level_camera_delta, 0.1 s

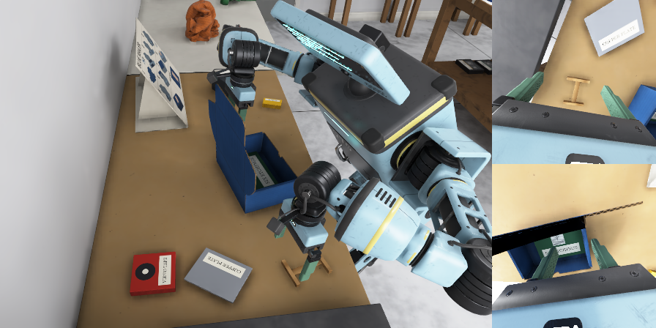R -12 659 963, -13 99 -4, -39 -1 92, 64. L 125 703 507, -13 99 -5, -38 -1 92, 110. Base. Camera 841, 2 66 75, 100 -3 0

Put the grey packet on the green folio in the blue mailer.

R491514540488500495500 L459514506500524496500 B500500500
